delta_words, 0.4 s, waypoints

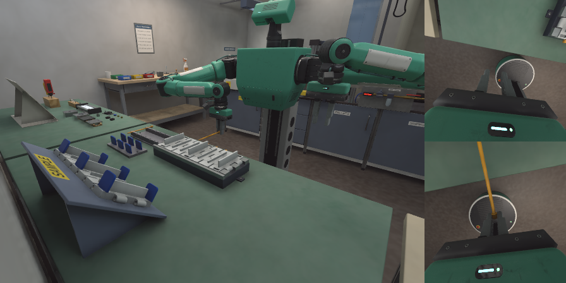R 40 364 1025, 0 100 0, -75 0 66, 11. L 356 200 669, 0 100 0, -76 -1 65, 26. Base. Camera 409, 0 38 93, 100 0 0

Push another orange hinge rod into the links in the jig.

R right 11 down 1 near 14 tipaway 0 close 11 L left 1 up 1 away 1 cw 1 B500500500
